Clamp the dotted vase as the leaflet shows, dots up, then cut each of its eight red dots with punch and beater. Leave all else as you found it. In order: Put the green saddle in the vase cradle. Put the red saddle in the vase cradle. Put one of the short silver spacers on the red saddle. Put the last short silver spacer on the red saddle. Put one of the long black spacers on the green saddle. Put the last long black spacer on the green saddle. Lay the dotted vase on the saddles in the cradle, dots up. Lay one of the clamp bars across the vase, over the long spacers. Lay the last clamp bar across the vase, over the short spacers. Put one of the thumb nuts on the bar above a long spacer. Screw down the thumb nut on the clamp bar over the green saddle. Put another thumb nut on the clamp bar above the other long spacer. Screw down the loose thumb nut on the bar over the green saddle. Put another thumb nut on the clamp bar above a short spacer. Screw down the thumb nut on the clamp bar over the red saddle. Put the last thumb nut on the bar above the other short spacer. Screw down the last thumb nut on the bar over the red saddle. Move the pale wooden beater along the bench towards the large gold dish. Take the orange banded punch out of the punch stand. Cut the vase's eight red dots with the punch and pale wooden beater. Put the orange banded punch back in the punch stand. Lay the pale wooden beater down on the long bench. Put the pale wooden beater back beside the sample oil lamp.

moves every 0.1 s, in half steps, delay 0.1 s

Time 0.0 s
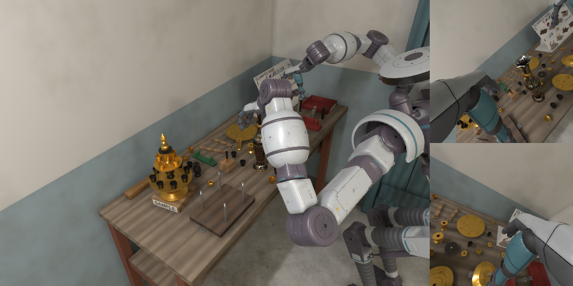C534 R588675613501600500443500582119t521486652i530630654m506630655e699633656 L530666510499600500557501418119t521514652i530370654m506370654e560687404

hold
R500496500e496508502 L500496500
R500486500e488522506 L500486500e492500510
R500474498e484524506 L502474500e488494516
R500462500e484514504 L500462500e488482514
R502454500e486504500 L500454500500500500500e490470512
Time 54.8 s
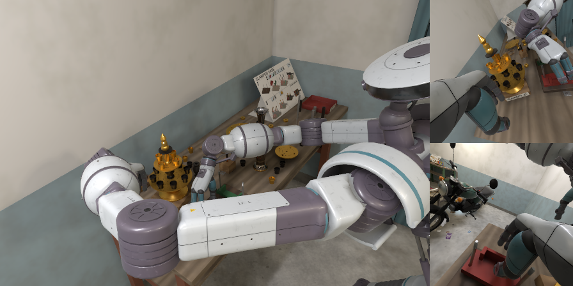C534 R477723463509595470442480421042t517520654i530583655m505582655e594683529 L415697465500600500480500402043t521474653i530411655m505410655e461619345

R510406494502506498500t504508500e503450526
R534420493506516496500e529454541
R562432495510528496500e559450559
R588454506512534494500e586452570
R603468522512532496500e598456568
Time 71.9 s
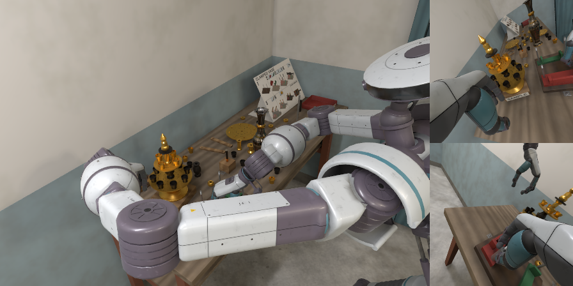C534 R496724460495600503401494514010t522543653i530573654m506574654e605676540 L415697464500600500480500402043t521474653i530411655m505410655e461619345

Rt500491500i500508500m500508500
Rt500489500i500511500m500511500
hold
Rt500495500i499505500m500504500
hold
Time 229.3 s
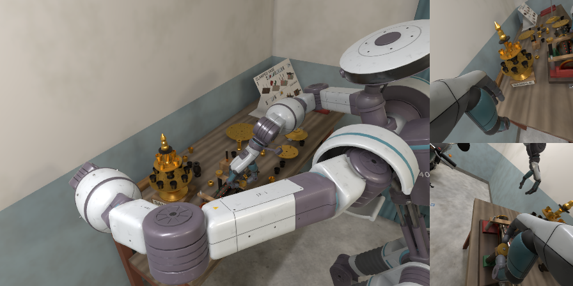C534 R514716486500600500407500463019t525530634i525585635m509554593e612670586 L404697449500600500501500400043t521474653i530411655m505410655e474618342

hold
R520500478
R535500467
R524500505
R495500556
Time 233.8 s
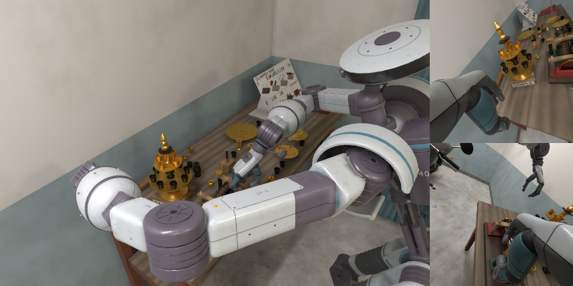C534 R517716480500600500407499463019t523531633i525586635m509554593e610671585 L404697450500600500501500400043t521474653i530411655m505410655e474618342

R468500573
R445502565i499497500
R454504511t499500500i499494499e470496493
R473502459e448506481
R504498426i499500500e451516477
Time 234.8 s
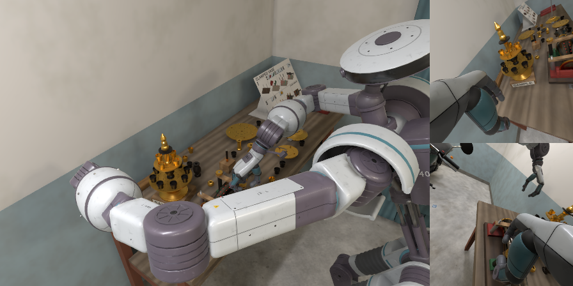C534 R518716480499600500407500463018t524531633i525586635m509554593e610670585 L404697449500600500501500400043t521474653i530411655m505410655e474618342

R468500571
R443500567i499497500e500478508
R448504523i499494499e472490495
R471504469i500498500
R507500456
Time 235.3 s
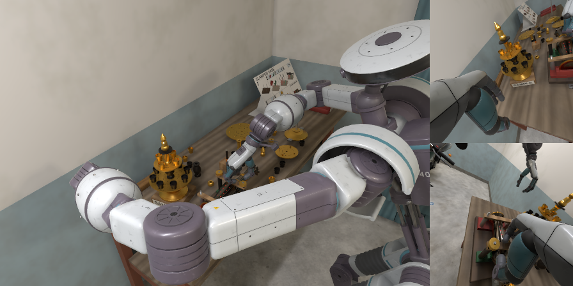C534 R511716492500600500407500463018t525531633i526586635m509554593e613667587 L404697450500600500501500400043t521474653i530411655m505410655e474619342

R533496471i500501500
R532498485t502501500
Rt502501500
hold
hold
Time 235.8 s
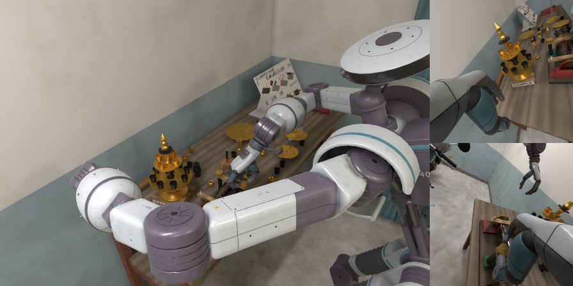C534 R515716486500600500407500463019t524531633i526586635m509554593e611669586 L404697449500600500501500400043t521474653i530411655m505410655e474619342

hold
R502498500
hold
R502498502
hold
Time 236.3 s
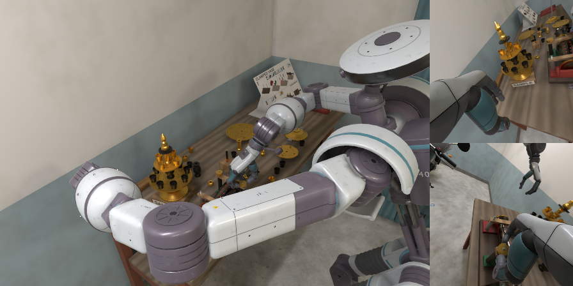C534 R515716486500600500407500463018t524531633i526586635m509554593e611669586 L404697449500600500501500400043t521474653i530411655m505410655e474619342

hold
hold
hold
R500474500
R500448500
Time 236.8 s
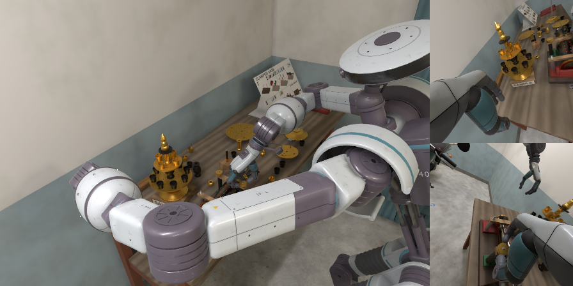C534 R515716486500600500407500463018t524531633i526586635m509554593e612669586 L404697449500600500501500400043t521474653i530411655m505410655e474619342

R500428498e486456508
R500426498e484452508
R498436500e486458506
R500456500
R500478500
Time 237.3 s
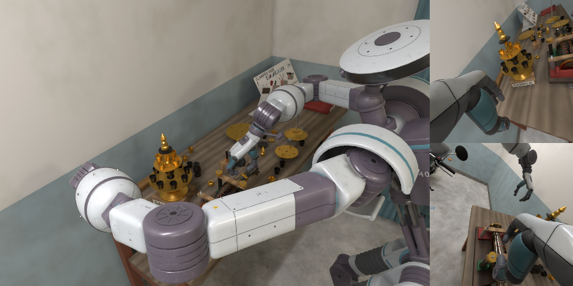C534 R515700486500600500407500463018t524531633i526586635m509554593e608659588 L404697449500600500501500400043t521474653i530411655m505410655e474619342

hold
hold
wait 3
R498502500
hold
hold
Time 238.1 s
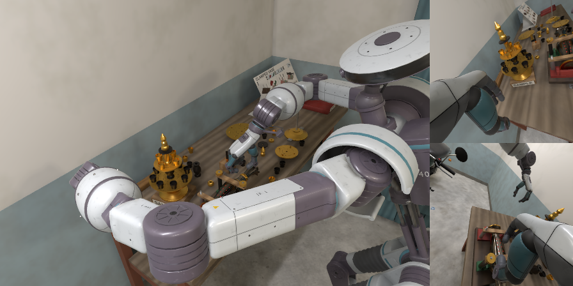C534 R514697486500600500407500463018t524531633i526586635m509554593e608657588 L404697449500600500501500400043t521474653i530411655m505410655e474619342

hold
B499501500
B498505500
R500500498 B495511500
B493517500
B490523500
B488528500
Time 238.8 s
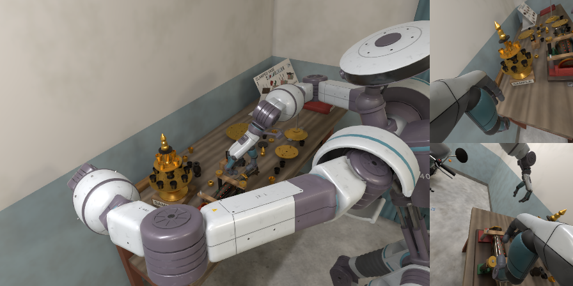C534 R513697483500600500407500463018t524531633i526586635m509554593e607658584 L403697446500600500501500400043t521474653i530411655m505410655e473618338

B487531500
B486533500
B485535500
B484537500
B484537500
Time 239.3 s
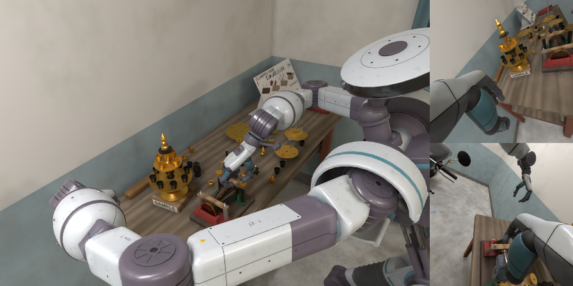C534 R508697465500600500407500463018t524531633i526586635m509554593e601657566 L398697428500600500501500400043t521474653i530411655m505410655e468619320

B485535501
B486533501
B487530500
B489526499
B491522500
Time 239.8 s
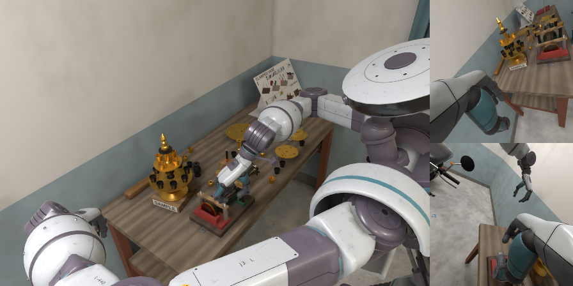C534 R502697445500600500407500463018t524531633i526586635m509554593e596657547 L392697408500600500501500400043t521474653i530411655m505410655e462619301

B493517500
B495511500
B498505500
hold
hold
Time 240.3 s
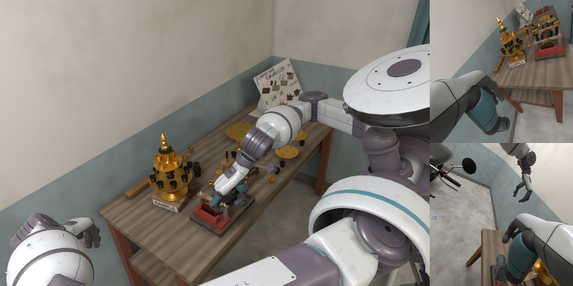C534 R500697437500600501407500463018t524531633i526586635m509554593e593657539 L389697400500600500501500400043t521474653i530411655m505410655e460619293

hold
hold
hold
R507500524502508500500t500497500i499503500
R515500554502518500500
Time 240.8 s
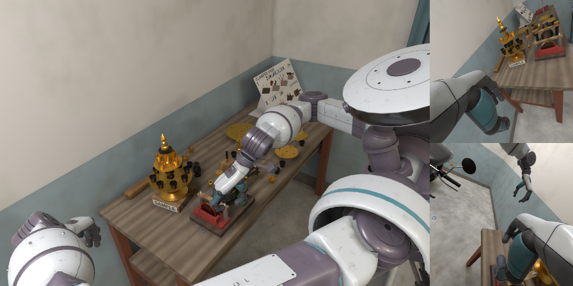C534 R500697437500600500407500463018t524531633i526586635m509554593e593657539 L390697400500600500501500400043t521474653i530411655m505410655e460619293

R526506581504526502500t500497500
R530512597506532502500e583494524
R532516605506536500500e589494522
R532516607504538500500e590496518
R530518607504538502500e588498514
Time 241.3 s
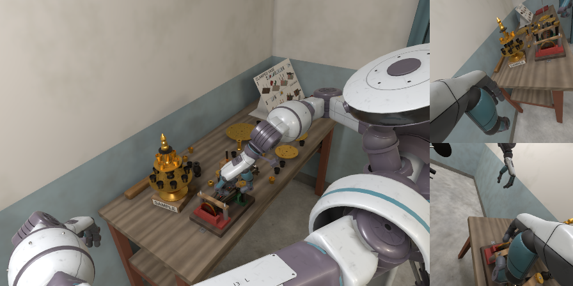C534 R505699456499600503401500484023t524528633i525589635m509554593e611657544 L390697401500600500501500400043t521474653i530411655m505410655e460618293

R530518607506538502500e584498510
R530518607506538502500e580496506
R532518609506538502500e578496502
R532520607504538502500e574498500
R530518607504538504500e568496499
